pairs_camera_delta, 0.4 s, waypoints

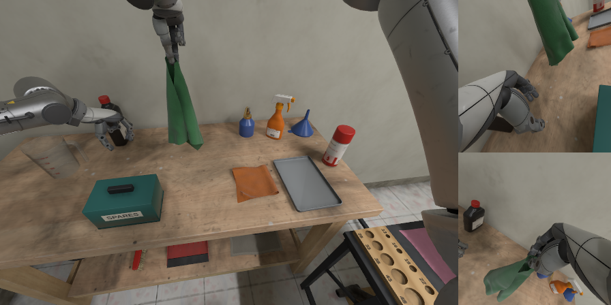R -159 -261 516, 0 74 67, -13 -67 73, 0, tips 18 45 133, 25 60 135, 7 59 134, -11 47 61. L -376 -38 638, 0 74 67, -53 57 -63, 50, tips 13 -18 134, 25 -84 135, 7 -84 136, -11 -44 72. Base. Head -8 42. Camera 735, 0 -74 -67

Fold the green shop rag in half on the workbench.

R: position x=+8 y=-5 z=-3 rotation rx=-0.1 ry=+10.4 rz=+9.5 grip=+1 thumb thumb_x=+0 thumb_y=+3 thumb_z=-1 index index_x=+0 index_y=-2 index_z=-1 middle middle_x=+0 middle_y=-2 middle_z=-1 ring ring_x=+0 ring_y=+0 ring_z=+0 | L: position x=+0 y=+0 z=+0 grip=+1 thumb thumb_x=+0 thumb_y=+0 thumb_z=+0 index index_x=+0 index_y=+0 index_z=+0 middle middle_x=+0 middle_y=+0 middle_z=+0 ring ring_x=+0 ring_y=+0 ring_z=-1 | base forward=+0 left=+0 turn_left=+0.0
